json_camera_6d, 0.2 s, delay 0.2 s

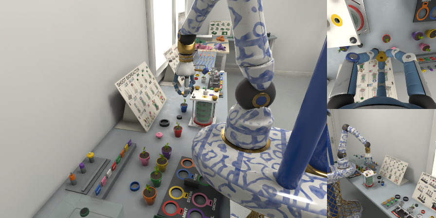R 97 -76 898, 1 88 48, -82 28 -50, 21, tips 0 -18 146, 16 10 146, -16 9 146. Base. Camera 602, -2 -88 -48
{"arm": {"position": [0.097, -0.076, 0.898], "rotation": [0.575, 0.388, -0.720, -0.818, 0.284, -0.500], "gripper": 0.021, "thumb": [0.000, -0.018, 0.146], "index": [0.016, 0.010, 0.146], "middle": [-0.016, 0.009, 0.146]}, "base": [0.000, 0.000, 0.000]}

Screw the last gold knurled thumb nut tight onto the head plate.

{"arm": {"position": [0.144, -0.121, 0.939], "rotation": [0.948, 0.136, -0.289, -0.318, 0.466, -0.826], "gripper": 0.006, "thumb": [0.000, -0.006, 0.141], "index": [0.002, 0.001, 0.138], "middle": [-0.002, 0.000, 0.138]}, "base": [0.000, 0.000, 0.000]}
